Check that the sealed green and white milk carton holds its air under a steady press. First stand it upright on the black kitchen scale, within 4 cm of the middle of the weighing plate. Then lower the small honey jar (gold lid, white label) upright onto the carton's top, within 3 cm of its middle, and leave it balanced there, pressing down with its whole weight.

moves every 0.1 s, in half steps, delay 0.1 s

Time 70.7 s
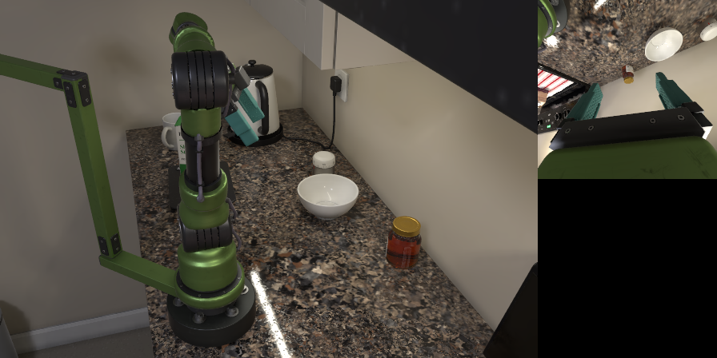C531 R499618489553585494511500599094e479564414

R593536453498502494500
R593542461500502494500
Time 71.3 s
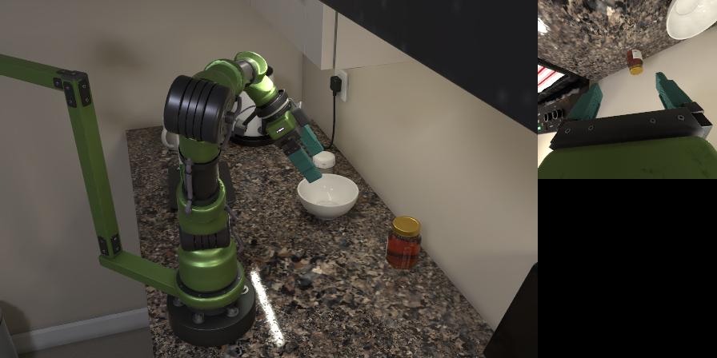C531 R529632477557582493512500599094e479566408

R588566497498502494500
R584568505500500494500
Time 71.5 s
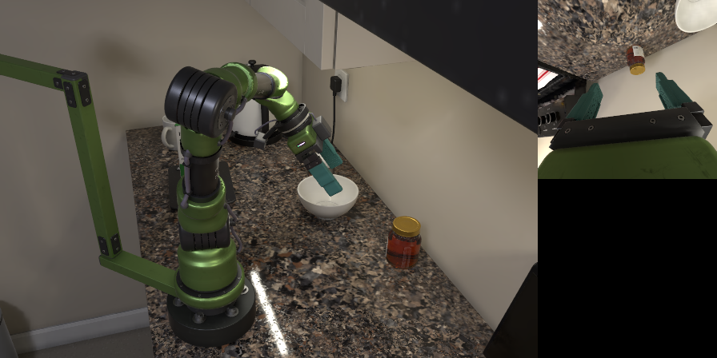C531 R538639476558581492513501599094e479563415

R578570511
R572568515500500496500
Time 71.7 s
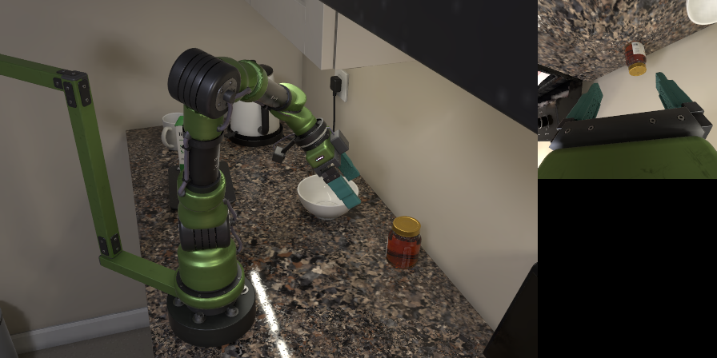C531 R547647476559580492513501599094e479560427

R560556515
R548544515502500496500
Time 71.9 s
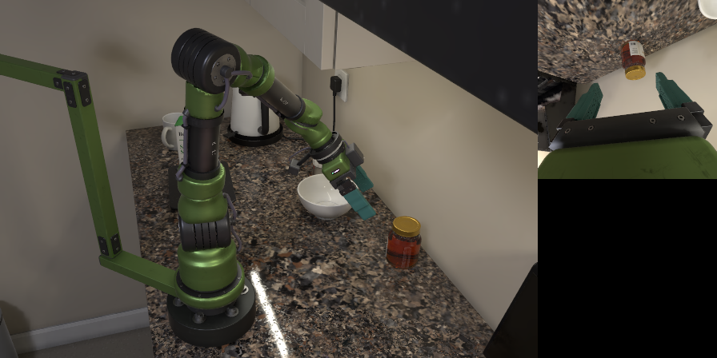C531 R554654478560579491513501599094e477559444

R534532512
R520522508
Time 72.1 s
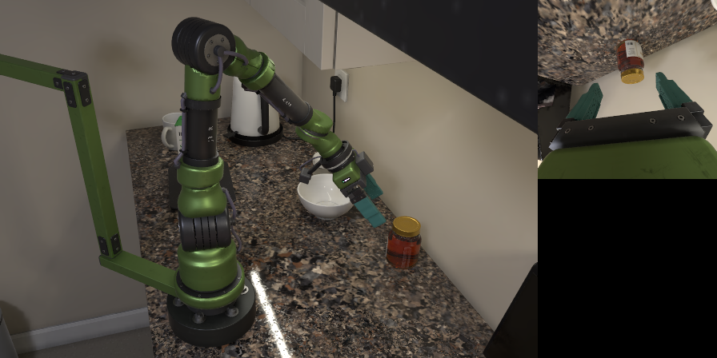C531 R559658479561579491513500599094e476560455

R510512506
hold
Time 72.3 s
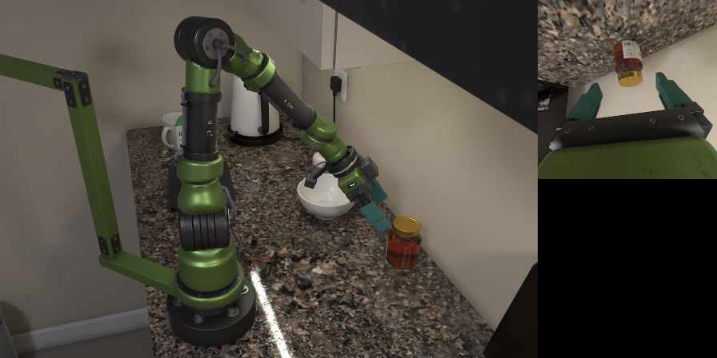C531 R560660480561579492513500599094e476561459

hold
hold
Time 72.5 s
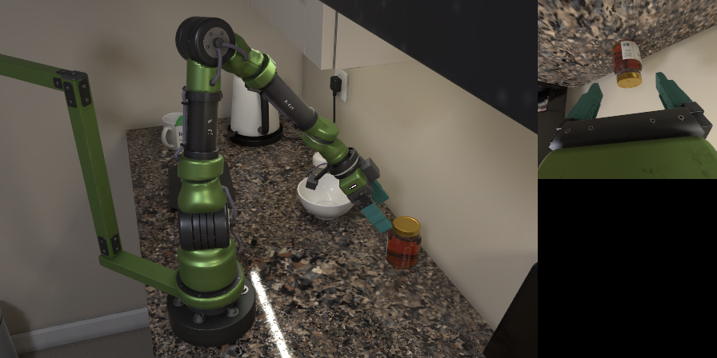C531 R561660480561579492513500599094e476561459

R516518500
R534540500
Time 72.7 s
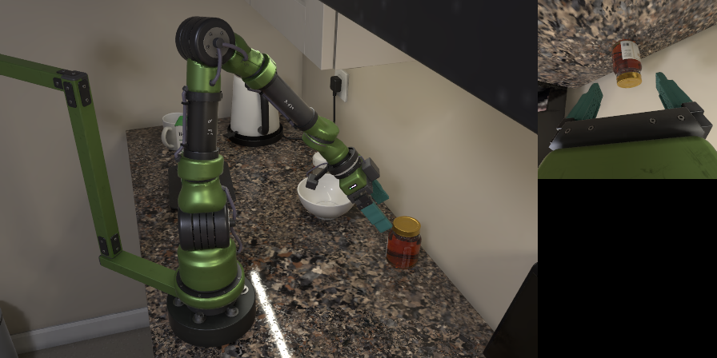C531 R561661480561579492513500599094e476562462

R548558495
R554568493
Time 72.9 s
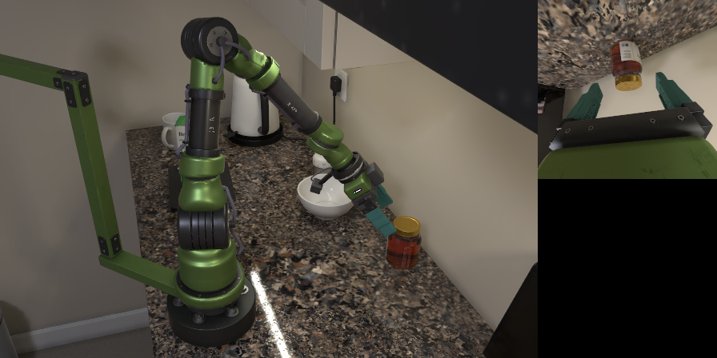C531 R565666480561579492513500599094e480566472

R550566493
R542554495500500500460
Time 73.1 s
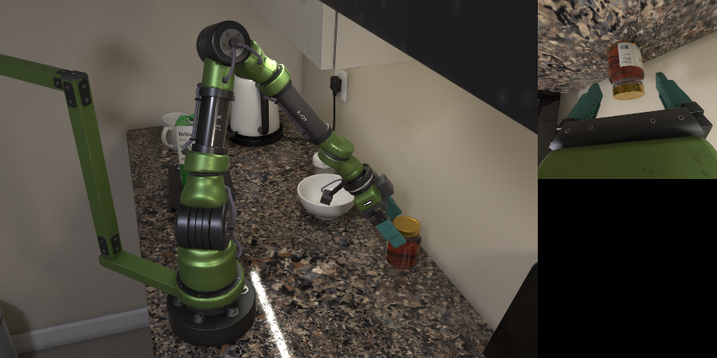C531 R571674479561579492513500599094e486572482

R530538498500500500460
R518524498500500500460
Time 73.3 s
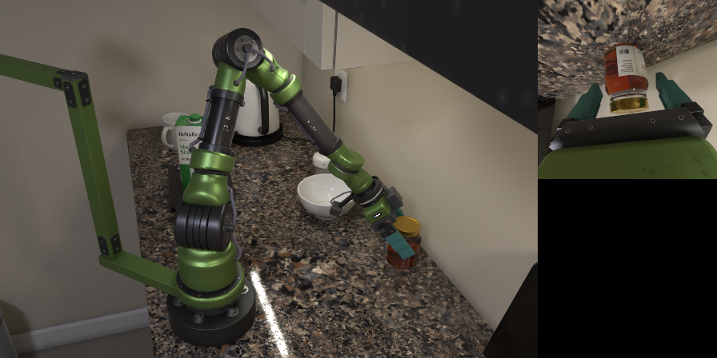C531 R576679478561579491514500599094e490576487

R508512500
hold
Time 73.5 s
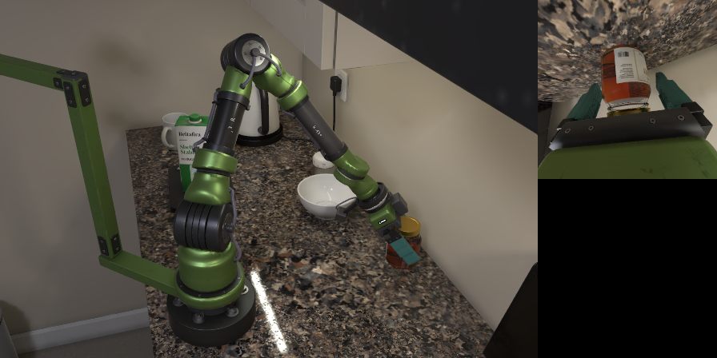C531 R577681478561579492514500599090e491578488

R500500500500500500466
hold
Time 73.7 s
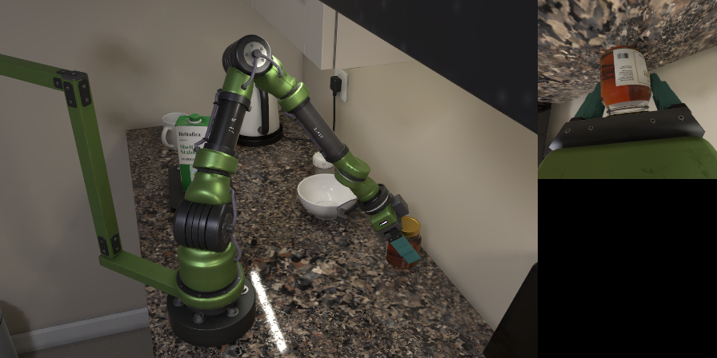C531 R577681478561579492514500599071e491578488

hold
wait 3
R500486500
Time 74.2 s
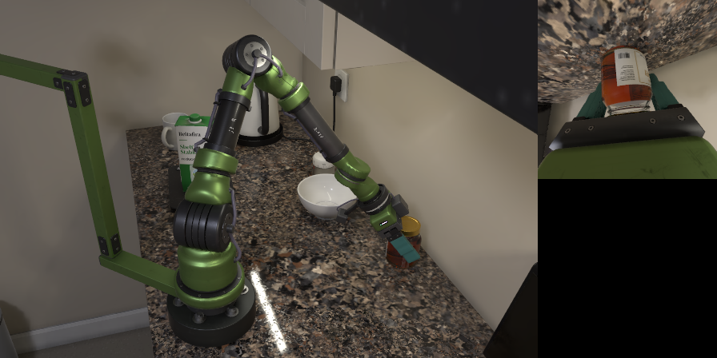C531 R577681478561579492514500599070e491578488

R500474500
R502460500
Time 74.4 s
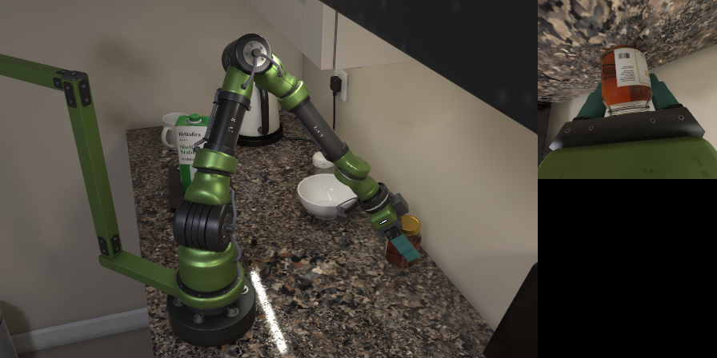C531 R577679478561579492513500599070e490575485

R500450500500500498500
R500454500
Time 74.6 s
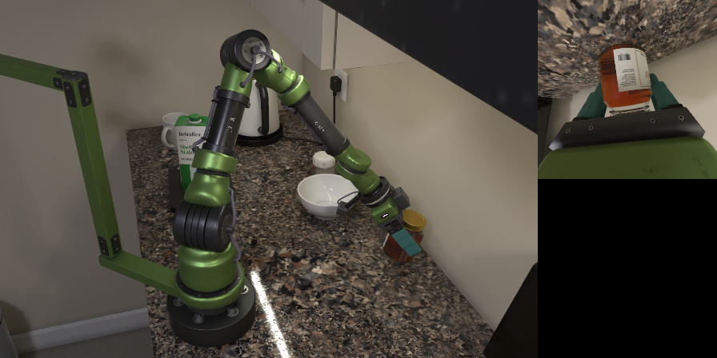C531 R577674478561579492513500599070e490571480

R500468500
R500482500
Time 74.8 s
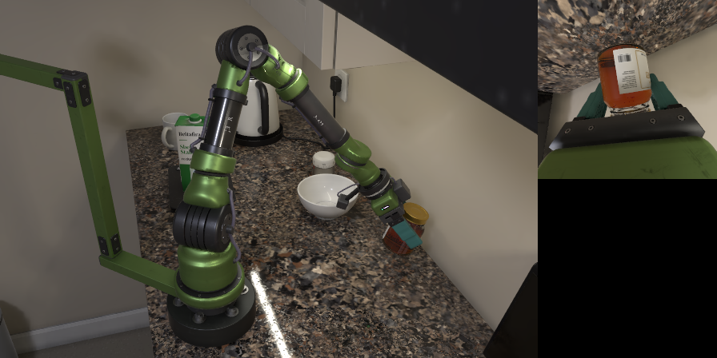C531 R577671478561579492513500599070e489569476

hold
hold
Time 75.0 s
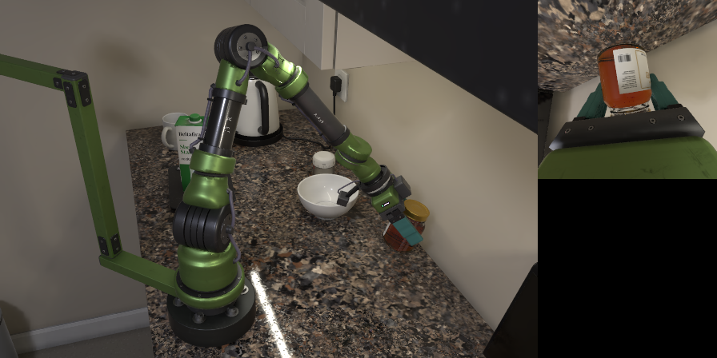C531 R577670478561578492513500599070e489569475

hold
R486506504
R474518506
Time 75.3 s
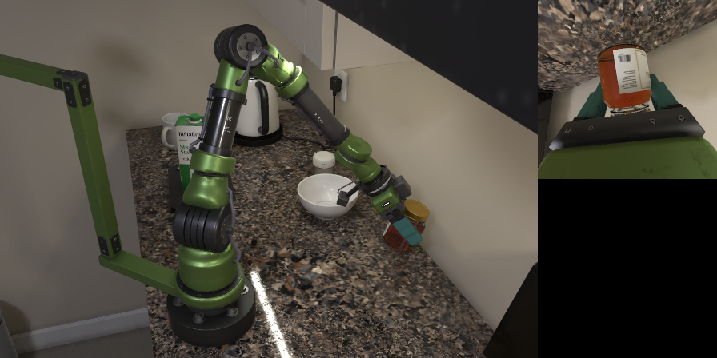C531 R577670478562578492514500599070e488569476

R476528504
R484530504
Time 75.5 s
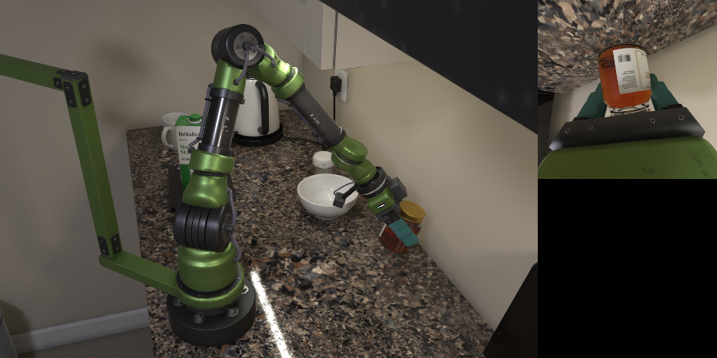C531 R574673479562578492513500599070e486571481

R490526502
R494518500
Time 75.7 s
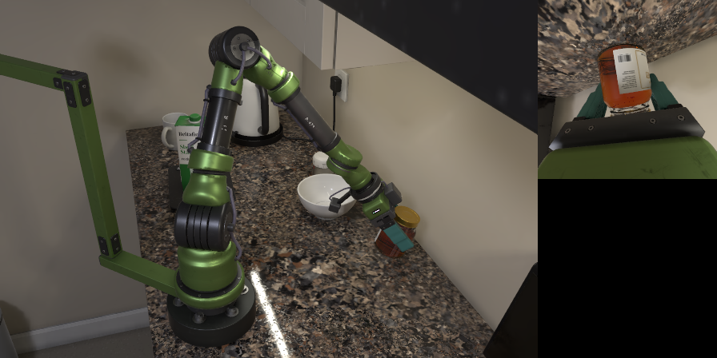C531 R573676480562578492513500599070e485574485

R498510498
R496506500
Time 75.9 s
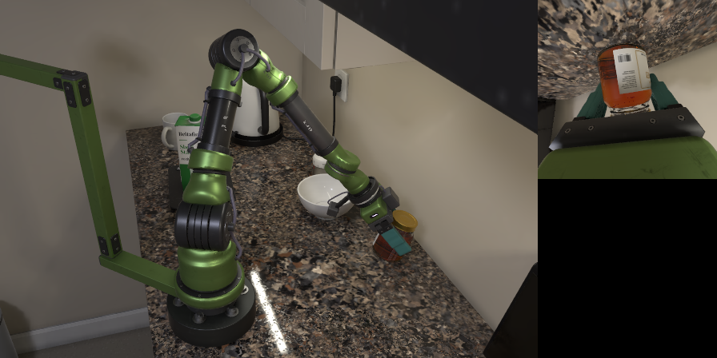C531 R572678479562578492513500599070e485575487

R488506502
R480508502
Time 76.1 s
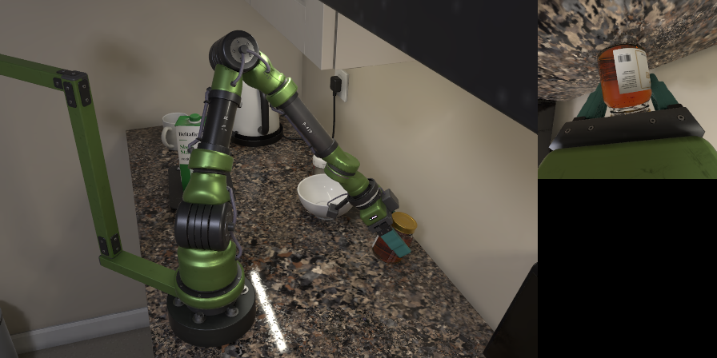C531 R572679480562578492513500599070e484576488

R478510502
R480512502
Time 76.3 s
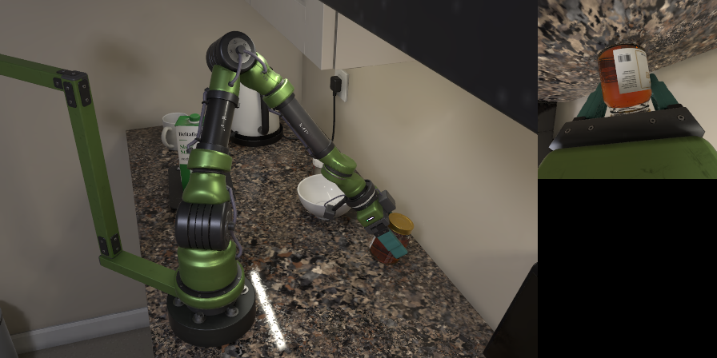C531 R570680480562578492513500599070e481577490

R488512502
hold
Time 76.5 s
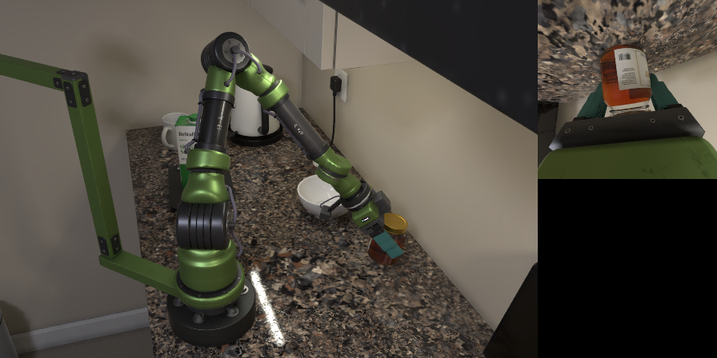C531 R568680480562578492513500599070e480578491

R500508500
hold
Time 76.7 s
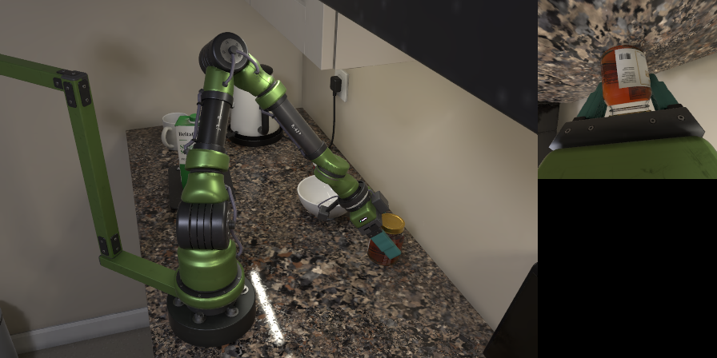C531 R568680480562578491514500599070e480578491

R498508500
R494506500
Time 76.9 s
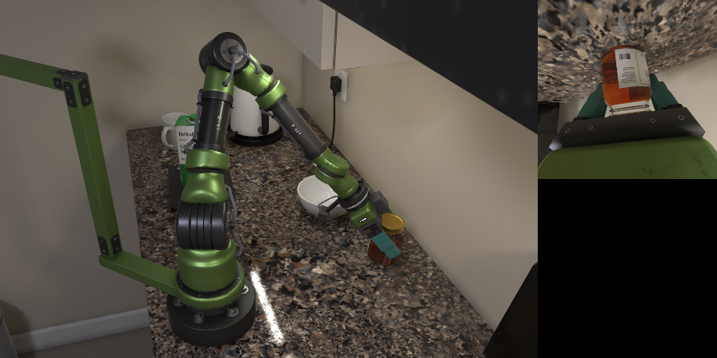C531 R567680480562578492514500599070e480578491

R492508502500500502524
R494506500
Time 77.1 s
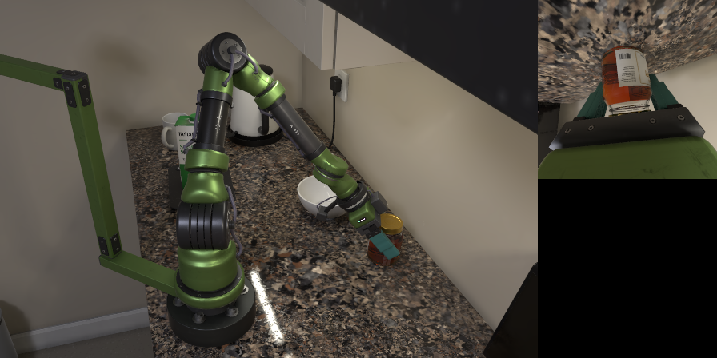C531 R567681480562578491514500599070e479578491

hold
R500504500
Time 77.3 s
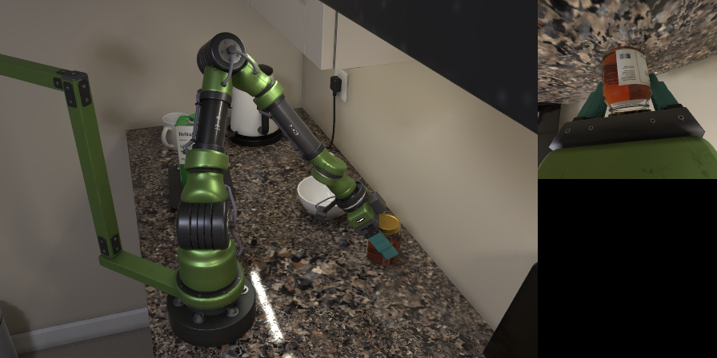C531 R566681480562578491514500599076e479578492

hold
hold
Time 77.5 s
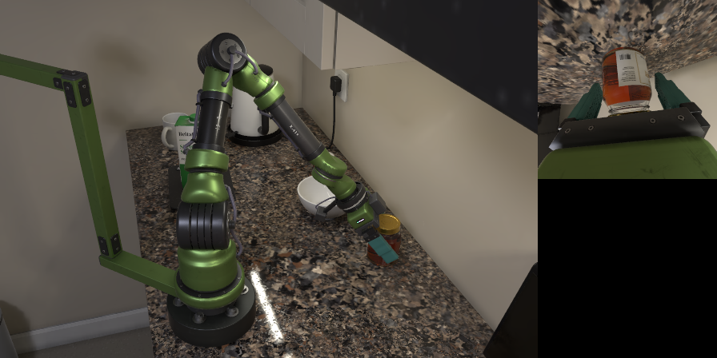C531 R566681480561578491514500599094e479578492

hold
R500500498500510500500
R500500496500520500500
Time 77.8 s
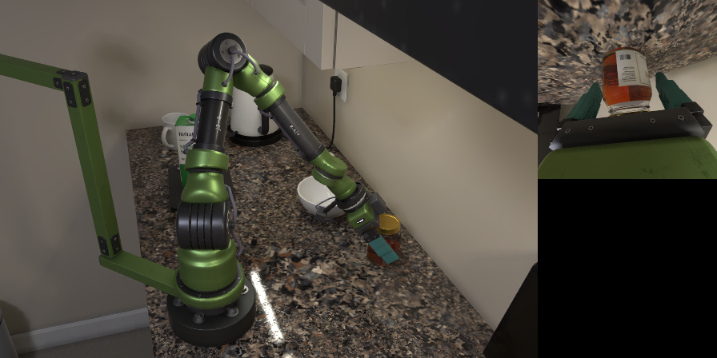C531 R566681480561578491514500599094e480578491

R500500498500524500500
R500500496500524500500e518490484
